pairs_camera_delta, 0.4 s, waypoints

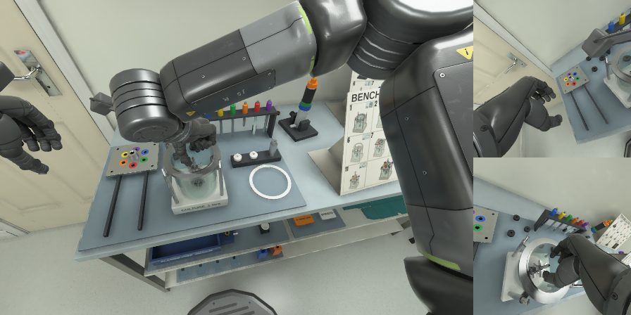R -105 -7 451, -3 68 74, 30 -70 65, 19, tips 15 23 125, 15 71 125, 6 44 74, -10 40 66, -22 40 59. L -325 -5 318, -3 67 74, 30 71 -63, 39, tips 15 -20 125, 21 -74 126, 4 -74 125, -12 -75 122, -27 -77 109. Base. Head -13 41. Camera 1299, 3 -67 -74

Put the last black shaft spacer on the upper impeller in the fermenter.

R: position x=+39 y=-77 z=-1 rotation rx=-0.3 ry=+0.8 rz=-3.0 grip=-1 thumb thumb_x=+0 thumb_y=+0 thumb_z=+0 index index_x=+0 index_y=+0 index_z=+0 middle middle_x=+0 middle_y=+0 middle_z=+0 ring ring_x=+0 ring_y=+0 ring_z=+0 little little_x=+0 little_y=+0 little_z=+0 | L: position x=+0 y=+0 z=+0 grip=+1 thumb thumb_x=+0 thumb_y=+0 thumb_z=+0 index index_x=+0 index_y=+0 index_z=+0 middle middle_x=+0 middle_y=+0 middle_z=+0 ring ring_x=+0 ring_y=+0 ring_z=+0 little little_x=+0 little_y=+0 little_z=+0 | base forward=+0 left=+0 turn_left=+0.0 | head pan=+0.1 tilt=+0.0
